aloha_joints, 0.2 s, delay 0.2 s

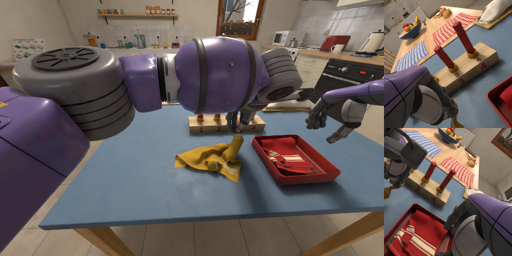R joints 146 86 -80 122 -97 81 -144, 485 -342 143, 1 0 -100, 100 0 1, 40, tips 15 19 124, 21 74 125, 4 74 125, -12 75 122. L joints 143 -8 -93 74 66 -85 85, 581 -176 83, 1 0 -100, -100 -1 -1, 0, tips 12 -48 122, 23 -45 124, 4 -50 127, -13 -47 122. Torso joints 202. Base. Camera 235 -4 337, 82 -4 -57, -5 -100 0
[2.489, -0.143, -1.620, 1.299, 1.154, -1.481, 1.478, 0.00, 0.012, -0.048, 0.122, 0.023, -0.045, 0.124, 0.004, -0.050, 0.127, -0.013, -0.047, 0.122, 2.547, 1.509, -1.402, 2.137, -1.698, 1.413, -2.505, 0.42, 0.015, 0.019, 0.124, 0.021, 0.074, 0.125, 0.004, 0.074, 0.125, -0.012, 0.075, 0.122, 0.202, 0.000, 0.000, 0.000]

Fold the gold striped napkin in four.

[2.407, -0.142, -1.610, 1.213, 1.075, -1.439, 1.405, 0.00, 0.017, -0.061, 0.118, 0.020, -0.037, 0.120, 0.005, -0.041, 0.123, -0.013, -0.048, 0.122, 2.549, 1.508, -1.401, 2.137, -1.697, 1.415, -2.506, 0.42, 0.015, 0.019, 0.124, 0.021, 0.074, 0.125, 0.004, 0.074, 0.125, -0.012, 0.075, 0.122, 0.201, 0.000, 0.000, 0.000]
